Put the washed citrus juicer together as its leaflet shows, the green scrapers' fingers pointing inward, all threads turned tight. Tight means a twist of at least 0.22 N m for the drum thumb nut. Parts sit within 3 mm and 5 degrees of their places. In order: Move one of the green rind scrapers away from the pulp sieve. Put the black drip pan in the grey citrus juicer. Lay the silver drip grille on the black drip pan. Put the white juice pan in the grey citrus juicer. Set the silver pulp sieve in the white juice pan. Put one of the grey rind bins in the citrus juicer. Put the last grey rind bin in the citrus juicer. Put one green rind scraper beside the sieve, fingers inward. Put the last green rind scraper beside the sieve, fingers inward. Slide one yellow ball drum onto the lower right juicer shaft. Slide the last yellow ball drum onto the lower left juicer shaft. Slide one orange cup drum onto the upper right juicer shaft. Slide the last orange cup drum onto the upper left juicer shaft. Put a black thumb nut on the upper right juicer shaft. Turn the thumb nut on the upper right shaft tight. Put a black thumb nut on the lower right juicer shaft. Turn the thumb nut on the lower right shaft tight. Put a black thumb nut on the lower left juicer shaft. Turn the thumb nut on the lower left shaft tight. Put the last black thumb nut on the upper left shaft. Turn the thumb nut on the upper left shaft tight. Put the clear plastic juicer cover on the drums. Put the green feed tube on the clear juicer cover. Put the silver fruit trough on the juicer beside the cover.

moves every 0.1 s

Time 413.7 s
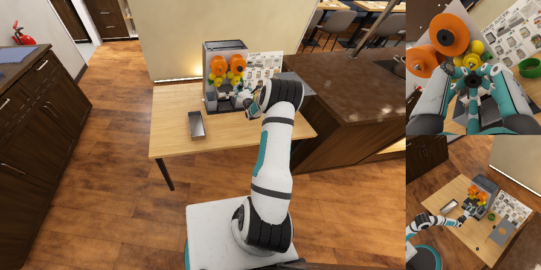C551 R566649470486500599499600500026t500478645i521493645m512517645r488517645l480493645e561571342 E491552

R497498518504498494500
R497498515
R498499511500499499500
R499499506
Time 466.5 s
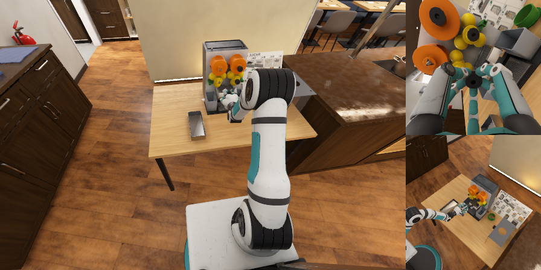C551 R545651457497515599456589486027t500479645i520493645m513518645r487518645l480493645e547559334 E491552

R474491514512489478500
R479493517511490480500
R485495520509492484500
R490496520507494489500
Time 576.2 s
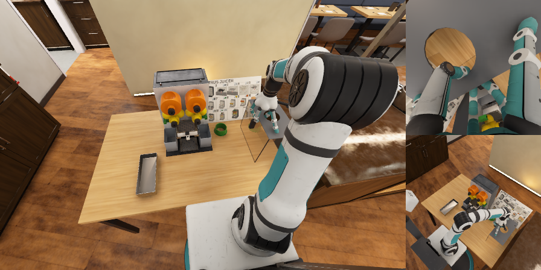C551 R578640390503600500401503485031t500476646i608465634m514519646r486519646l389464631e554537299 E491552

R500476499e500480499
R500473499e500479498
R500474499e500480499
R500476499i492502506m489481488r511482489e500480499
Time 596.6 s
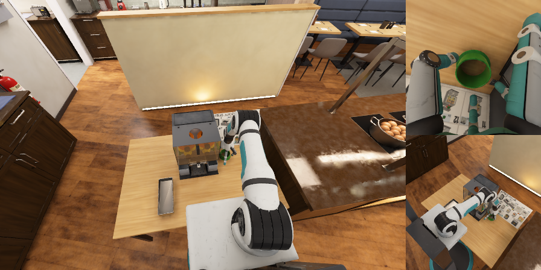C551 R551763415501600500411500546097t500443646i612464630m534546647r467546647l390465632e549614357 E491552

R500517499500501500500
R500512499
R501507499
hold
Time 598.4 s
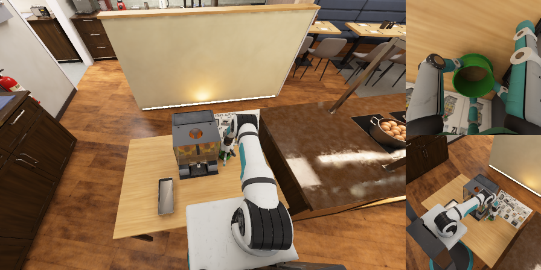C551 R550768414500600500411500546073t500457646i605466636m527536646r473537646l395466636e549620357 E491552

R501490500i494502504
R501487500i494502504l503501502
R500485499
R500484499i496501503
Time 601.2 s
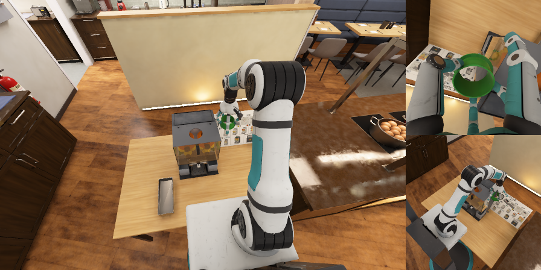C551 R540663410506600499410506543073t500457646i590471645m527536646r473537646l403468642e543550324 E491552

R456465486502498500500m484481492l501501500
R451473485502498501500
R447480484502498503500l502501501
R446489482502497504500l504501502
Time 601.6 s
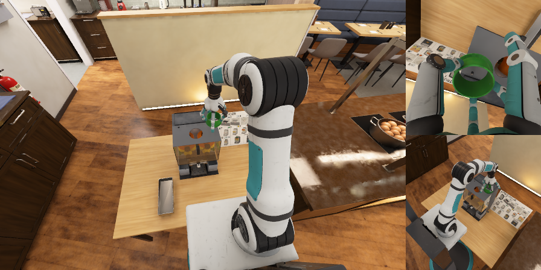C551 R517653403504600503409503541073t500457646i590471645m526537646r473537646l405469642e537544314 E491552

R448497481502497504500
R454505482502498503500
R462512484502498503500r516480492l503501501
R475517489
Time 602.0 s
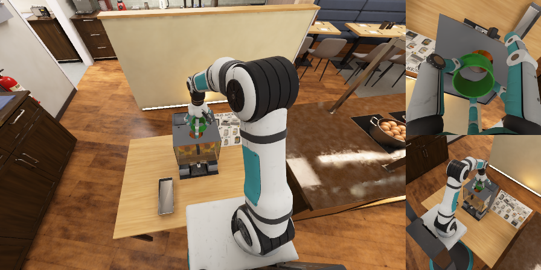C551 R498657396500600506407498537073t500457646i590471645m526537646r473537646l409470644e531542310 E491552

R487518493501499501500
R495515496501499501500
R499510497
R501504498
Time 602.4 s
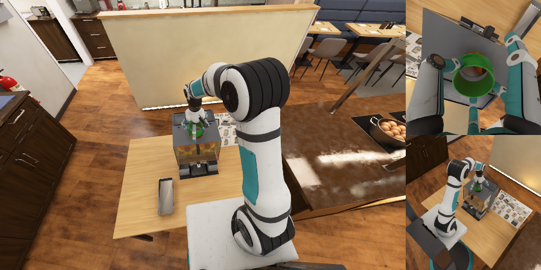C551 R495663395500600507407497537073t500457646i590471645m526537646r473537646l410471645e529544312 E491552

R501500499
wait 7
R502499499
hold
hold
hold
R501501499
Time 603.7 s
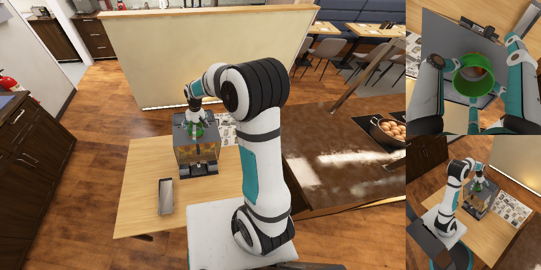C551 R495663395500600507407497537073t500457646i590471645m526537646r473537646l410471645e529544312 E491552

R501503499
R502505498
R502506498
R501506498
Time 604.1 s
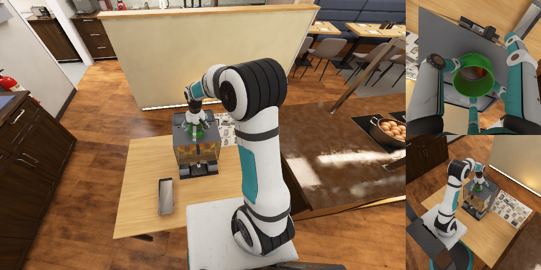C551 R495666395500600507407497537073t500457646i590471645m526537646r473537646l410471645e528545313 E491552

R501506498
R501504498
R501502498499500500500
R502502499497500500500
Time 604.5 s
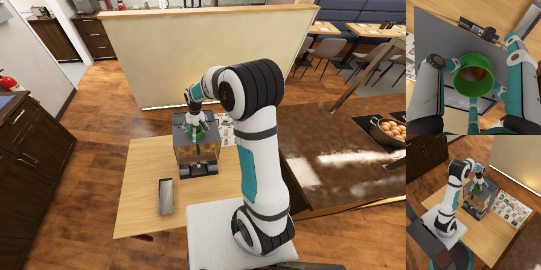C551 R495668394500600506407498537073t500457646i590471645m526537646r473537646l410471645e528546314 E491552

R502503500496500500500
R501503500497500499500
R501502500498500499500
R501502500498500500500
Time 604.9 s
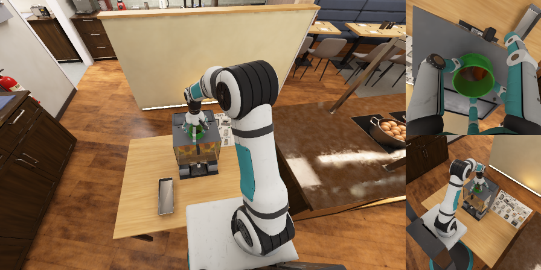C551 R495670395501600501407500537073t500457646i590471645m526537646r473537646l410471645e527547317 E491552

hold
R502500500
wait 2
R501500499t500520494m489485495r512485495l501500500
Rt500507499m496495499r504495499l501500500
Rt500499500m500501500r500501500l499500500
Rl499500500
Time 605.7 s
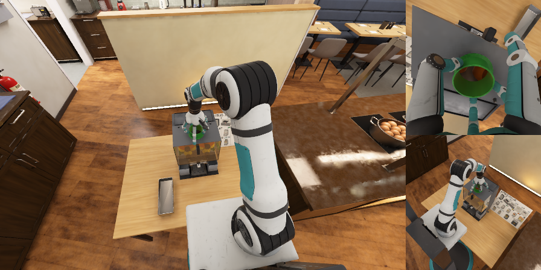C551 R495670395500600500407500537077t500455646i590471645m527538646r472538646l410471645e527548318 E491552

Rm500501500r500501500
Rt500500499m500501500
Rt500498500m502502500r498502500
Rt500493500i508498496m504506500r496505500l493498496
Rt500487501i513496492m506508500r494508500l487496492
Rt500491500i513496492r496506500l487496492
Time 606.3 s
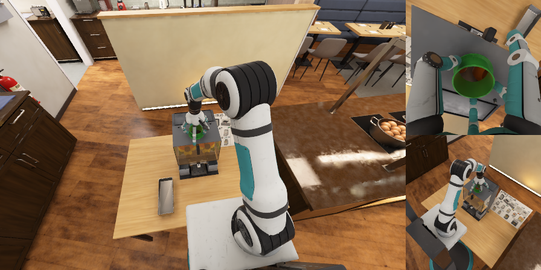C551 R495670395500600500407500537089t500448646i596469642m531543646r469543646l405469642e527548318 E491552

Rt500495500i513496491m503503500l488496492
Ri511496492m501501500l491497493
Ri509497493l492497494
Rl494498495
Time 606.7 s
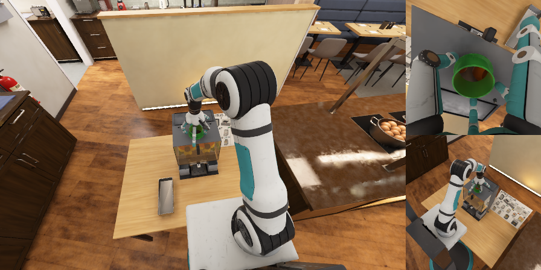C551 R495670395500600500407500537098t500443646i610464632m533546646r467546646l391465633e527548318 E491552

Ri503499497
Rl499500499
Rl497499497
R501498499t500499500m501502500r499502500
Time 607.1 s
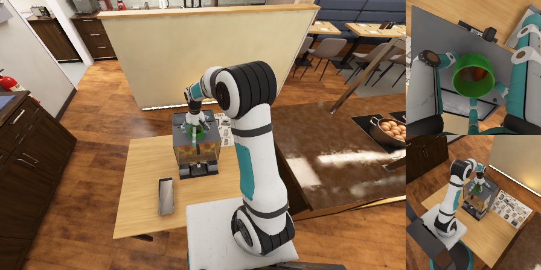C551 R495670395500600500407500537098t500443646i611464631m533546646r467546646l389464631e527548318 E491552

R501495499t500495500m503504500r497504500
R501491499t500492500m505507500r495507500
R501485499t500489500i503499497m506509500r493509500
R499480498500499500500t500489500m507509500r493509500
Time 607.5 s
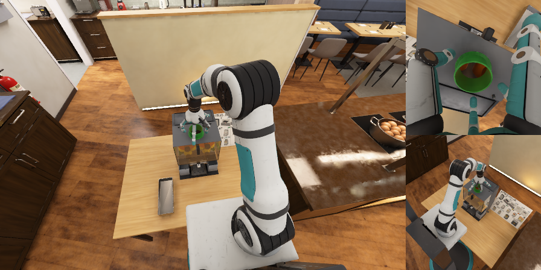C551 R495665395500600500407500537117t500433646i611464631m539553647r461554647l388464630e527547316 E491552

R493475494501497499500t500492500m505507500r495507500
R486474490501494498500r497504500
R476480483502491498500
R467488476502488498500
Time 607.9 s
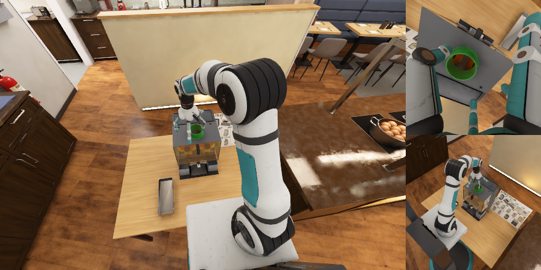C551 R488657391503600503404502528129t500428646i612463630m543558647r458559647l388464630e526543310 E491552

R461499470502485498500
R459509466501484499500
R459516465501485499500
R460521465501486499500
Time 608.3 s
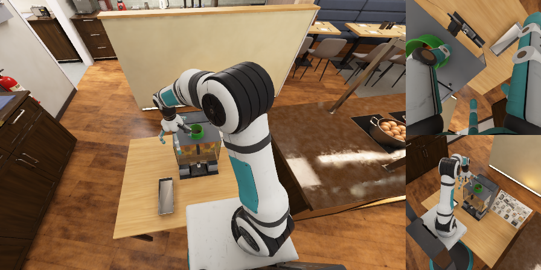C551 R467661375505600506400505503129t500427646i612463630m543559647r457559647l388464630e520543305 E491552

R462527466500487500500
R465531467499489501500
R469536469499491501500
R473540471499492501500
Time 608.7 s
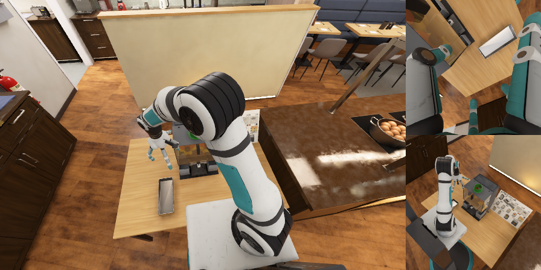C551 R453674363504600506401505488129t500427646i612463630m543559647r457559647l388464630e509548305 E491552

R477545473499495501500
R481548475499497501500
R485550477499498501500
R489552479499499502500
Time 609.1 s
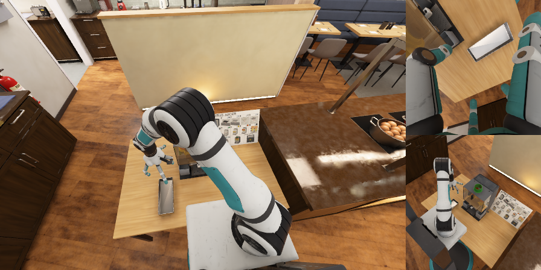C551 R443699351503600505402504482129t500427646i612463630m543559647r457559647l388464630e497557308 E491552

R492554481499500502500
R495554481498501501500
R497555482498501501500
R499555482499501502500
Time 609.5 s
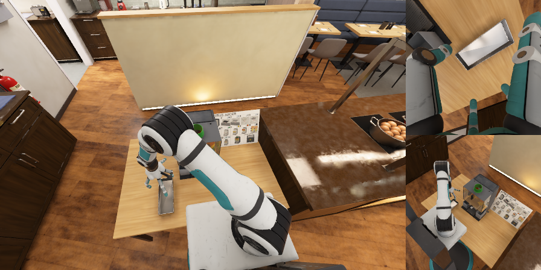C551 R440724343502600502402503482129t500427646i612463630m543559647r457559647l388464630e485572311 E491552

R500555482499502502500i501500499
R500553483
R500549484499501501500
R501542486
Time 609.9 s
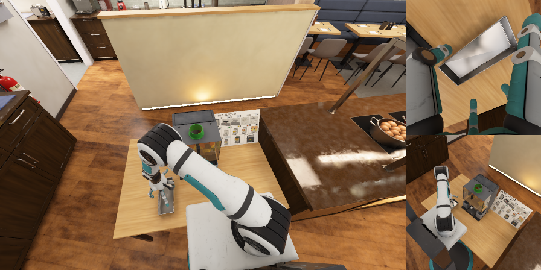C551 R440748336501600500401501485129t500427646i611464631m543559647r457559647l388464630e476590313 E491552

R501532489500500502500
R501521491
R501510495500500501500
hold
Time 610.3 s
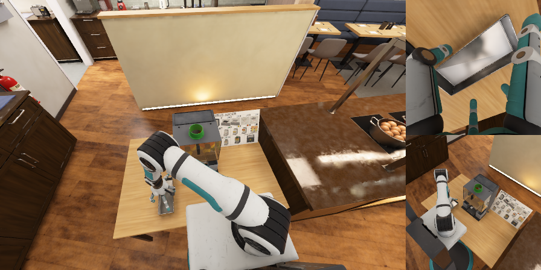C551 R440756333500600500401500485129t500427646i611464631m543559647r457559647l388464630e473598313 E491552

hold
hold
hold
R501503499
R501509500
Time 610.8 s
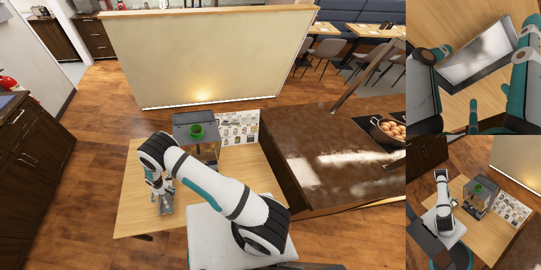C551 R440757333500600500401500485129t500427646i611464631m543559647r457559647l388464630e473599313 E491552

R501515500
R501518500
R501518499
R501516499
